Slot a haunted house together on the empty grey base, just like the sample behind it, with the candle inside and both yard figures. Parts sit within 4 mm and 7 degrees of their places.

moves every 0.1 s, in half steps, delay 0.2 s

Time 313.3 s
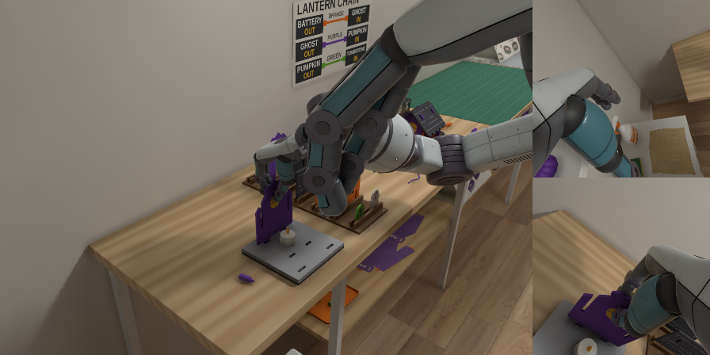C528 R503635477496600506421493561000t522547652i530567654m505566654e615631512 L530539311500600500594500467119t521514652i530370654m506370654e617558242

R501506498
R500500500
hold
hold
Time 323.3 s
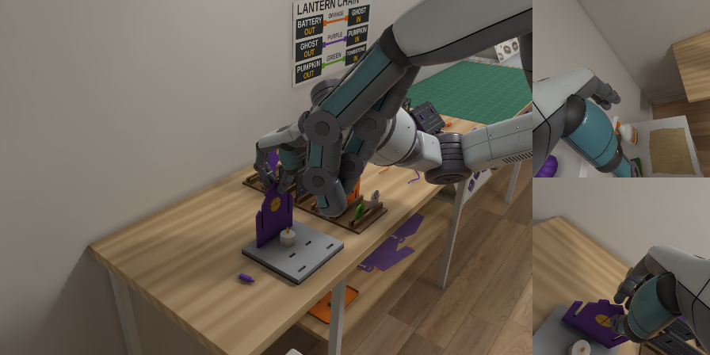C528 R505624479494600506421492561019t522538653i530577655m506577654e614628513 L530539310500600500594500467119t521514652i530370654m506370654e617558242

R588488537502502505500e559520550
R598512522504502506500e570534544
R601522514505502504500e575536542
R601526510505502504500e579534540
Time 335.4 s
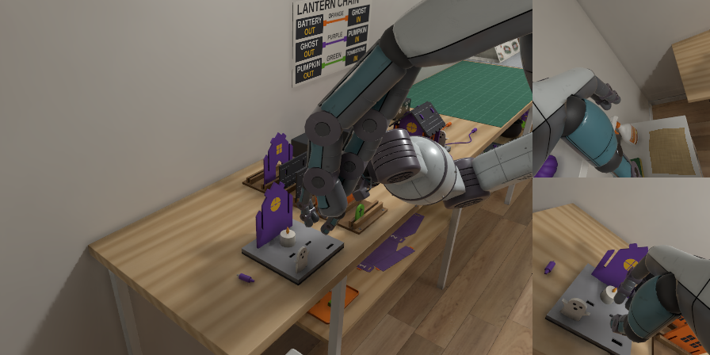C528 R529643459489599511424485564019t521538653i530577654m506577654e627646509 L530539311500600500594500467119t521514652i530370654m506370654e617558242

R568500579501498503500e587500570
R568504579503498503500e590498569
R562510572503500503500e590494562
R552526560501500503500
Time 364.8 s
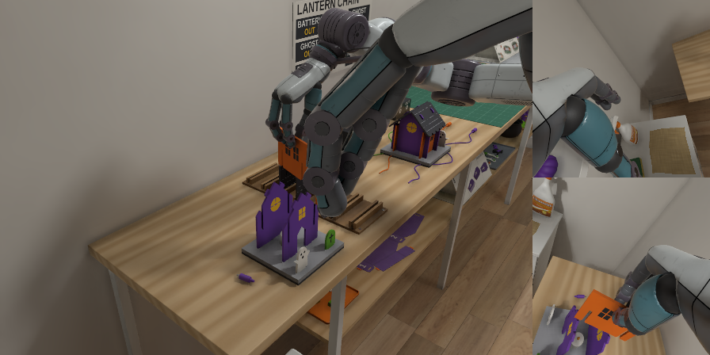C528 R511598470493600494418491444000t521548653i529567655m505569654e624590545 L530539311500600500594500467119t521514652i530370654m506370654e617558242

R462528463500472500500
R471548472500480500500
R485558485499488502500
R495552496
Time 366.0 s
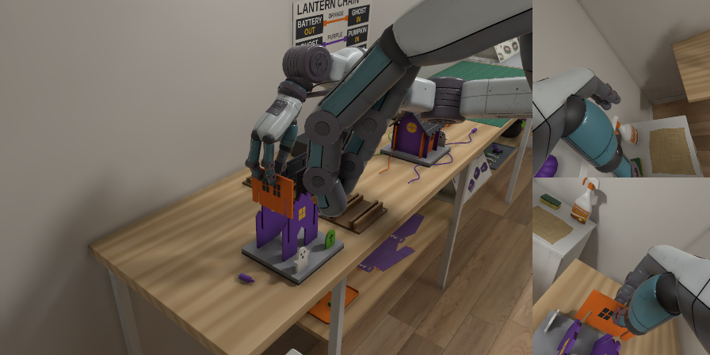C528 R502614461494600492433490426000t521548653i529567655m505569654e616598535 L530539311500600500594500467119t521514652i530370654m506370654e617558242

R504508500
R502514501
R500522500
R500528500
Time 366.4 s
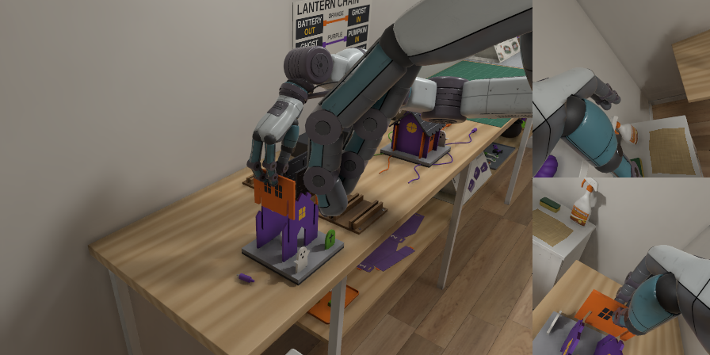C528 R503615461495599490432489427000t521548653i529567655m505569654e617598536 L530539311500600500594500467119t521514652i530370654m506370654e617558242

R500532500
R502536501
R502540501
R500544500
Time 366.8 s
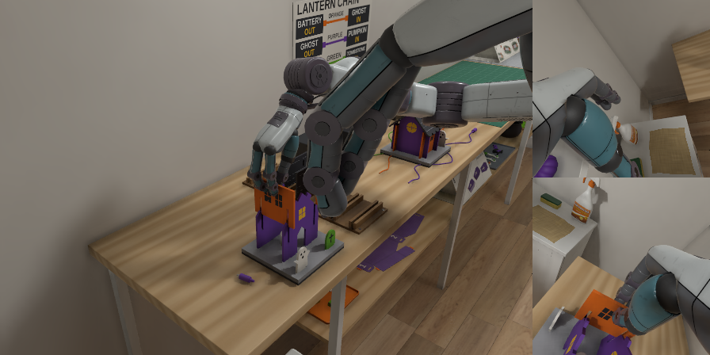C528 R503622460495599490432489427000t521548653i529567655m505569654e618601535 L530539311500600500594500467119t521514652i530370654m506370654e617558242

R500542500
R500538500
R500540500
R500538500
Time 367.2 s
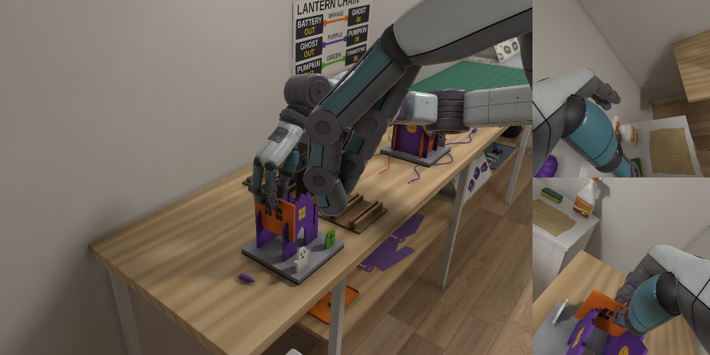C528 R504632460495599490432489427000t521548653i529567655m505569654e620607535 L530539311500600500594500467119t521514652i530370654m506370654e617558242

R501536498
R501534498e508510501
R500530500
R499520502
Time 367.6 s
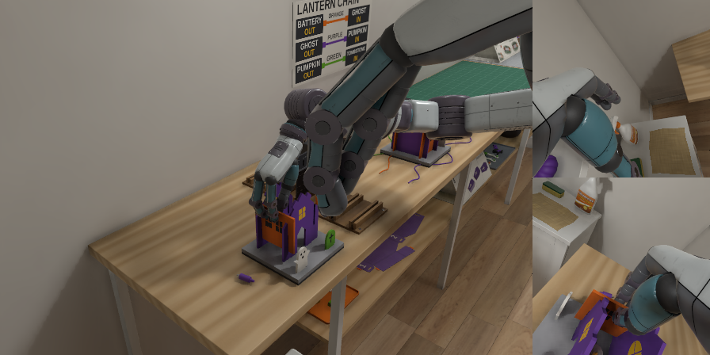C528 R504639460495599490432489427000t521548653i529567655m505569654e621610534 L530539311500600500594500467119t521514652i530370654m506370654e617558242

R500516500
R500510500
R500506500
hold
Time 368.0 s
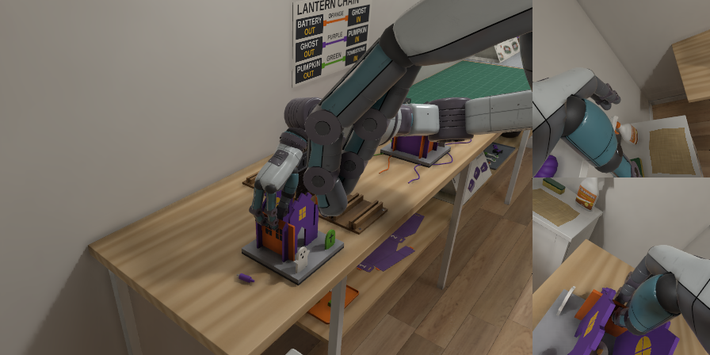C528 R504643460495599490432489427000t521548653i529567655m505569654e622612534 L530539311500600500594500467119t521514652i530370654m506370654e617558242

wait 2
Rt501509498i500493498m500497499
Rt500499500i500499500m500499500
Ri500501500m500501500
hold
R500502500t500500499i500501500m500502500
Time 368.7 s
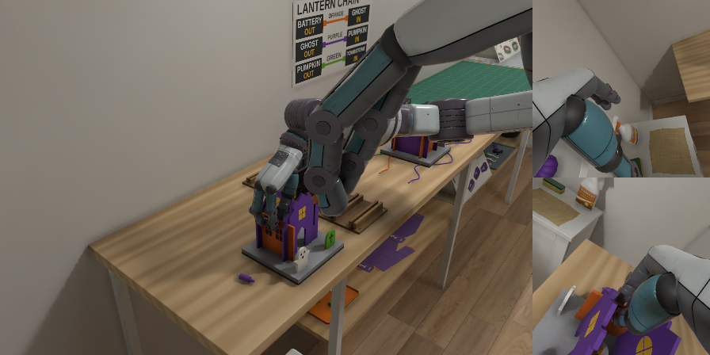C528 R504643460495599490432489427003t521546653i529568655m505569654e622612534 L530539311500600500594500467119t521514652i530370654m506370654e617558242

Rt500499500i500501500
Rt500495500i500505500m500505500
Rt501493500i500509499m500506500
Rt501495500i500507499
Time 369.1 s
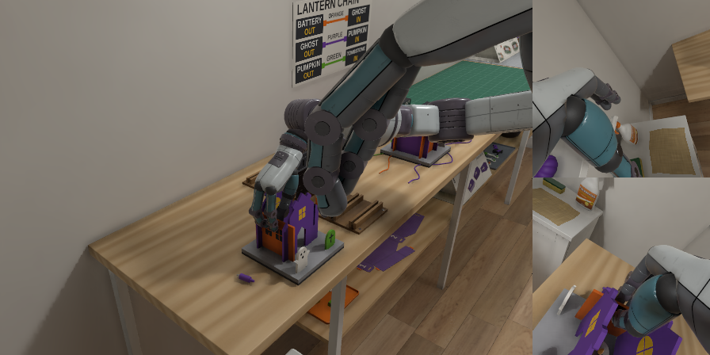C528 R504644460495599490432489427006t521545653i529570655m505571654e622612534 L530539311500600500594500467119t521514652i530370654m506370654e617558242

Ri501504500
hold
hold
R500488500
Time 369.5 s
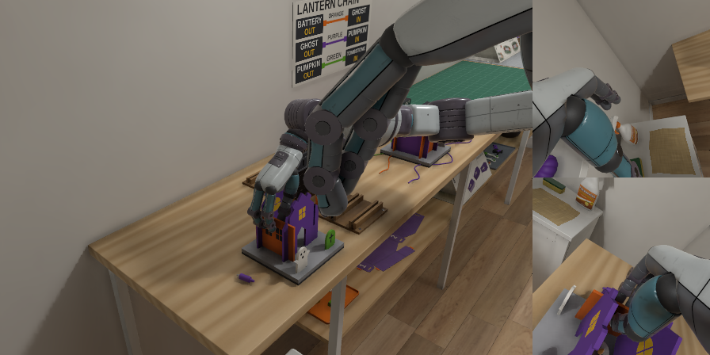C528 R504644460495599490432489427018t521539653i530578654m505577654e622612534 L530539311500600500594500467119t521514652i530370654m506370654e617558242

R500468500
R500442500
R499422502
R503410508500504500500
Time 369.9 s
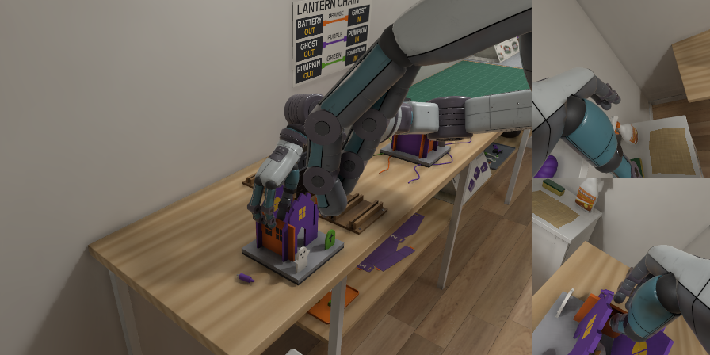C528 R504639460495599490432489427018t521539653i530578655m505577654e621611534 L530539311500600500594500467119t521514652i530370654m506370654e617558242

R509408515500512500500e501454522
R516424527500522500500e517460532
R523452537500530500500e532476536
R526482545500536500500
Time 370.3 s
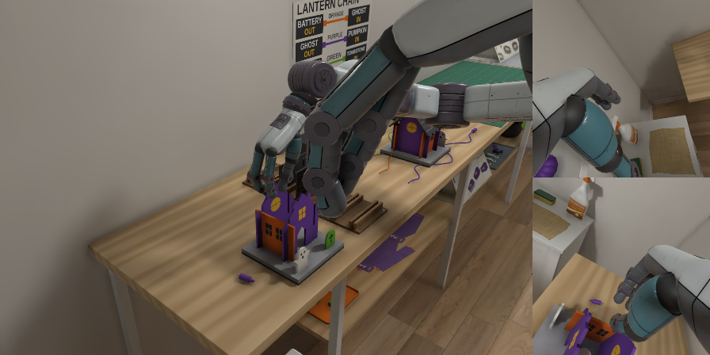C528 R505620463494599490428489432018t521539653i530578655m505577654e620603537 L530539311500600500594500467119t521514652i530370654m506370654e617558242

R526494545499538502500
R527498543499536502500
R527500543500536500500
R526500545502538501500
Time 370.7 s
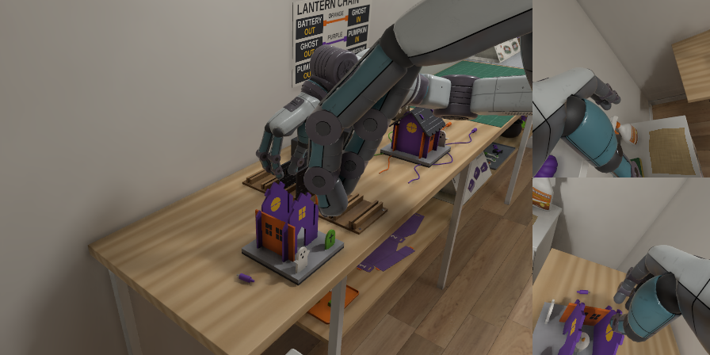C528 R511616473491599492411488457018t521539653i530578655m505577654e631600547 L530539311500600500594500467119t521514652i530370654m506370654e617558242

R526500545502538501500
R529500544500536500500
R529504544501536498500
R528508545503536499500e529494518
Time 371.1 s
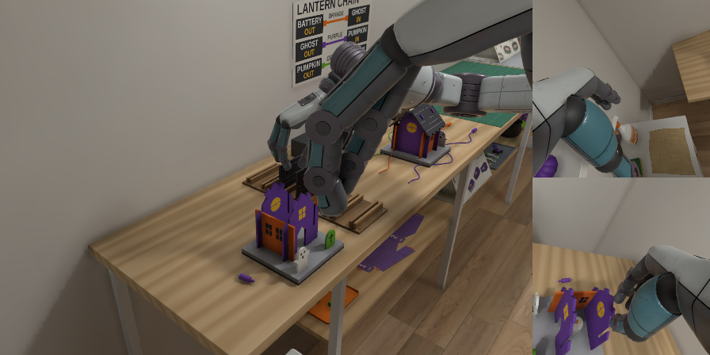C528 R516616482489599495403488480018t521539653i530578655m505577654e637600551 L530539311500600500594500467119t521514652i530370654m506370654e617558242

R528510545502536501500e529496518
R530512546502536501500e528502515
R530518546501536498500e526506511
R529522548501538498500e525506509
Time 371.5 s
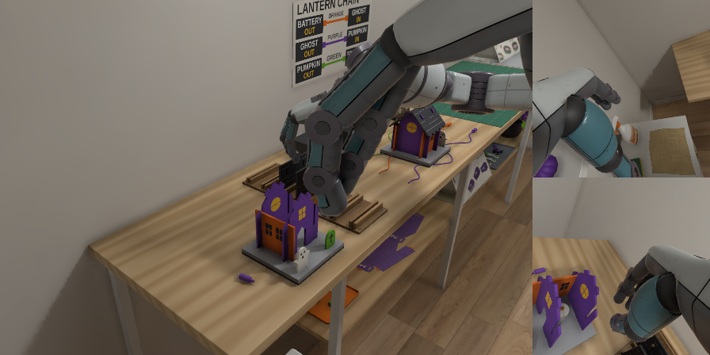C528 R522618492488599498401488508018t521539653i530578655m505577654e645599555 L530539311500600500594500467119t521514652i530370654m506370654e617558242

R531528549503538499500e525508509
R531528549503536499500e525508509
R531528549501536498500
R532530547501536498500
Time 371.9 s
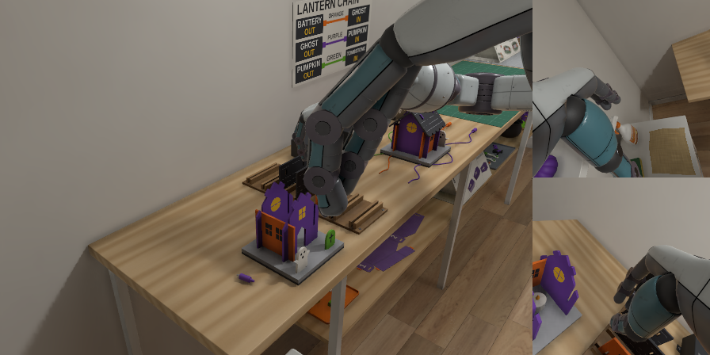C528 R529623503488599502407488535018t521539653i530578655m505577654e651601557 L530539311500600500594500467119t521514652i530370654m506370654e617558242

R533534550503538499500
R532544547503534499500
R528554541503528499500
R521560531501518498500e523516502
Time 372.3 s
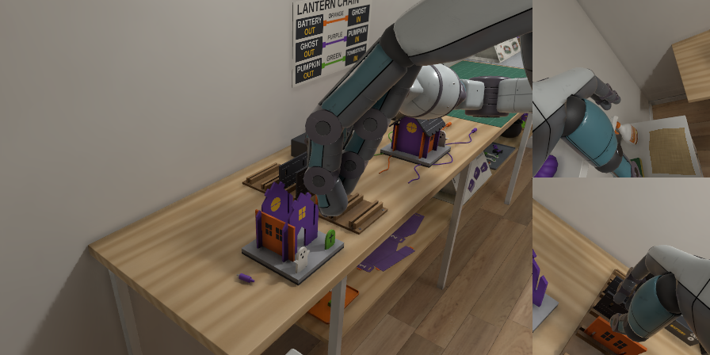C528 R536629514490599505421488560018t521539653i530578655m505577654e656604559 L530539311500600500594500467119t521514652i530370654m506370654e617558242

R513558519501508498500e521512503
R507550510e515512500
R505538504e512512499
R504522502e509506500
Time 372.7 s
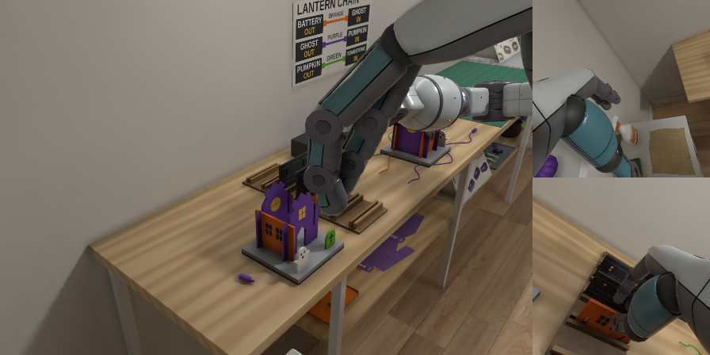C528 R540643520491599507428489568018t521539653i530578655m505577654e662608559 L530539311500600500594500467119t521514652i530370654m506370654e617558242

R502510501
hold
hold
Rt500502500i500498500m501499500
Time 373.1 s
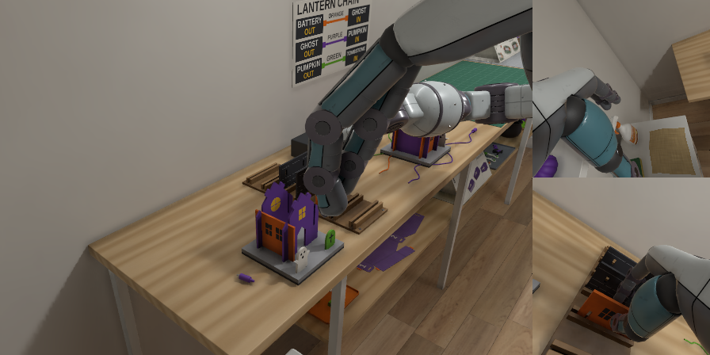C528 R541646520491599507428489568018t521539653i530578655m505577654e663609559 L530539311500600500594500467119t521514652i530370654m506370654e617558242

Rt500505500i500495500m501495500
Ri500495500
Rt500504500i500495500m500495500
Rt500504500i500495500m500495500
Ri500495500m500495500
Rt500504500i500494500m500495500
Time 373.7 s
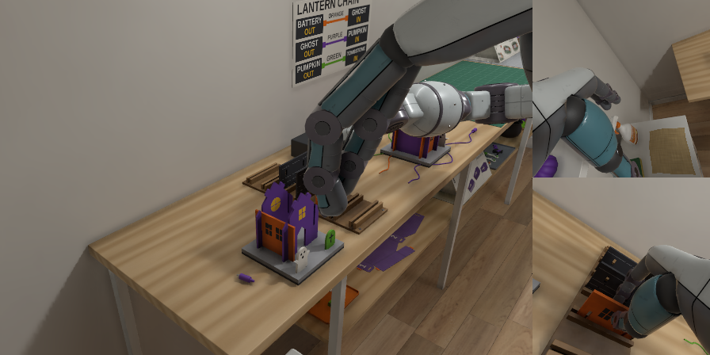C528 R541646520491599507428489568007t522544653i530572655m506571654e663609559 L530539311500600500594500467119t521514652i530370654m506370654e617558242

Rt500502499i500498499m500499499
Rt501510497i499495497m500498498
Rt502517494i499491496m500496497
R500498500t502518493i499489495m500494497
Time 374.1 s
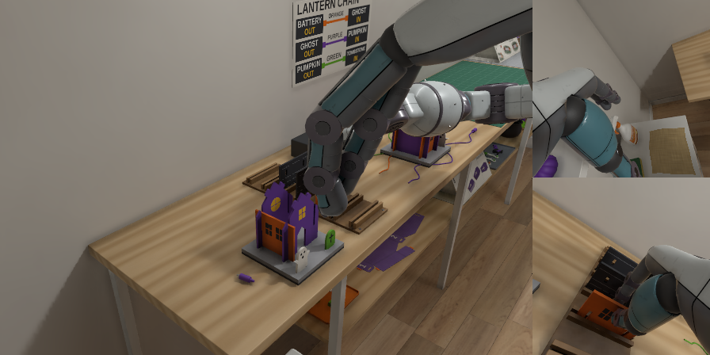C528 R541646520491599507428489568003t522545653i530568655m506569655e663609559 L530539311500600500594500467119t521514652i530370654m506370654e617558242

R500478500t502517494i500489496
R500456500
R499430502
R500414500e483466508
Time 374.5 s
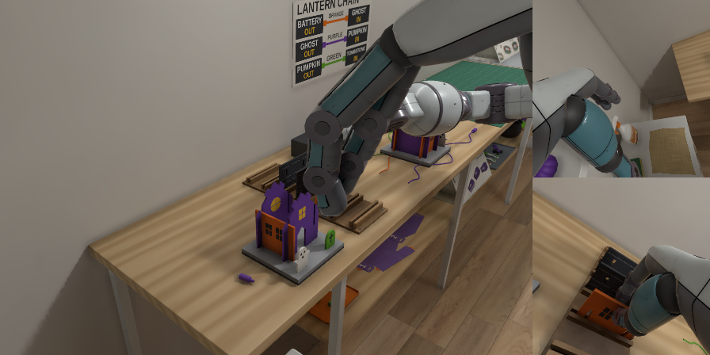C528 R541644520491599507428489568000t522548652i529567654m506569654e663608559 L530539311500600500594500467119t521514652i530370654m506370654e617558242

R498406495500494500500e483460510
R496408489500486500500e487460510
R492430483500474500500e497472507
R491456476500466500500e504482506
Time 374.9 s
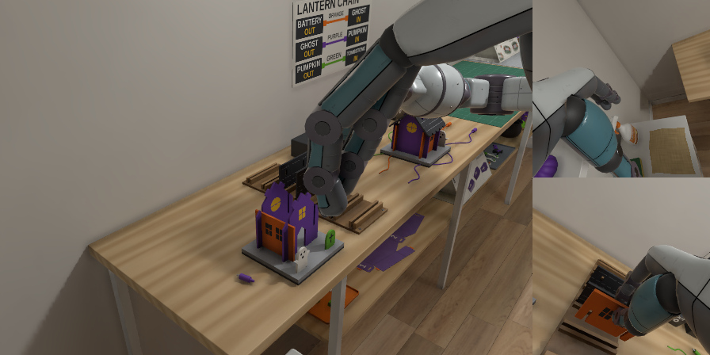C528 R541627520491599507426488567000t522548653i530567654m506569654e660602561 L530539311500600500594500467119t521514652i530370654m506370654e617558242

R490478474498464499500e508488506
R489484475498462499500
R489490475498462499500
R490494474500462500500
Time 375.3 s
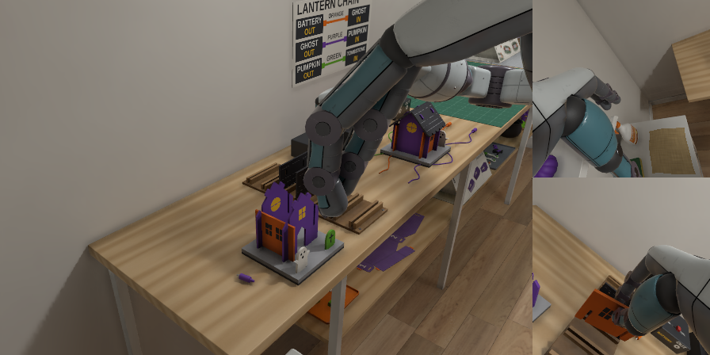C528 R539616515490599505413489548000t522548653i530567654m506569654e660597562 L530539311500600500594500467119t521514652i530370654m506370654e617558242

R490496474500462500500
R488496473498464499500
R488494473498464499500
R488494473498462499500
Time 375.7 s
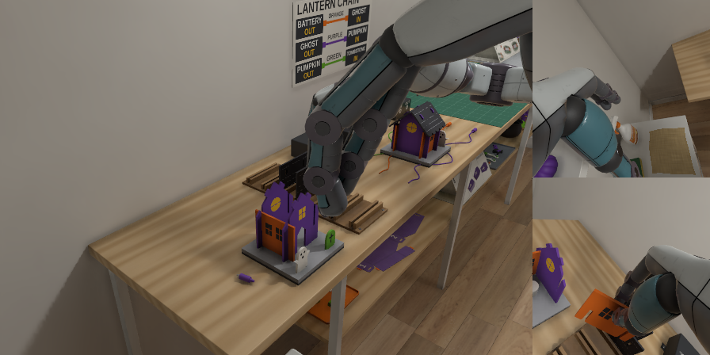C528 R536614509489599502403489521000t522548653i530567654m506569654e661596563 L530539311500600500594500467119t521514652i530370654m506370654e617558242

R487494475498462499500
R487496475498462499500
R488496473498464499500
R487496470498464499500e483498494
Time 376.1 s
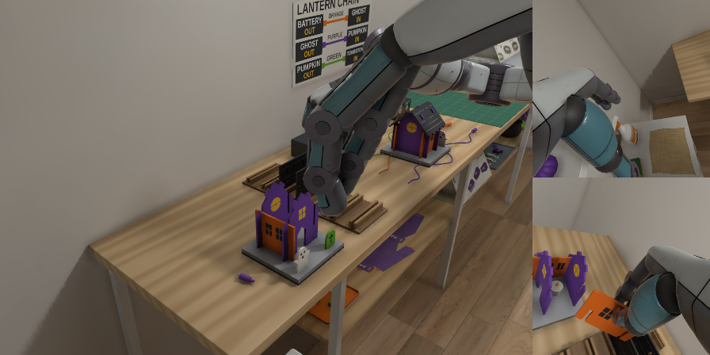C528 R534612503490600499401490494000t522548653i530567654m506569654e659596562 L530539311500600500594500467119t521514652i530370654m506370654e617558242

R485496469498462499500e477498492
R483496468498462499500e470500489
R481496465498464499500
R476496461500464500500
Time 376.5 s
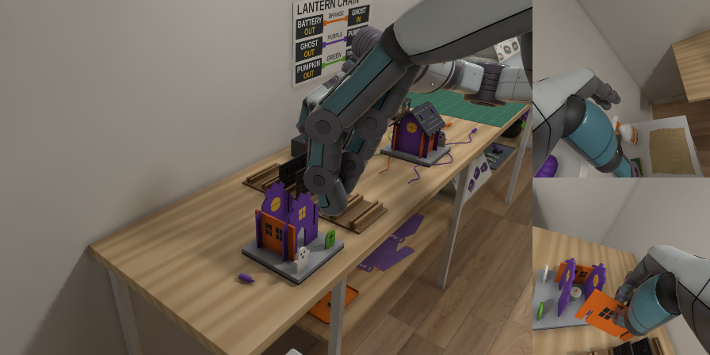C528 R531611496492600495408490463000t522548653i530567654m506569654e653595560 L530539311500600500594500467119t521514652i530370654m506370654e617558242

R471498456500464500500
R467500452498464499500
R466506454498470499500
R469512457500476500500
